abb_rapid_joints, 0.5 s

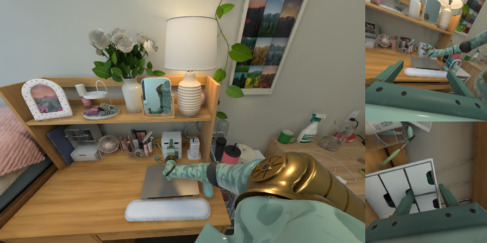R joints 34 30 -52 51 -36 -75 55, 587 -488 139, 71 -70 1, 0 0 100, 64. L joints -28 28 -10 128 112 -44 110, 289 92 237, 48 -88 -7, -88 -48 5, 110. Torso joints 412. Camera 103 -67 712, 57 -63 -52, -74 -67 0
T_ROB_R: MoveAbsJ [34.0,30.4,-52.3,51.4,-35.7,-75.3,55.0], vmax, fine, tool0;
T_ROB_R: g_MoveTo 64.3;
T_ROB_L: MoveAbsJ [-27.9,27.7,-9.6,127.9,112.3,-44.1,109.8], vmax, fine, tool0;
T_ROB_L: g_MoveTo 110.0;
Set_torso [411.6];

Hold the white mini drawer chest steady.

T_ROB_R: MoveAbsJ [34.7,29.7,-52.5,49.3,-36.1,-74.8,55.6], vmax, fine, tool0;
T_ROB_R: g_MoveTo 62.1;
T_ROB_L: MoveAbsJ [-27.9,27.7,-9.6,128.0,112.3,-44.1,109.9], vmax, fine, tool0;
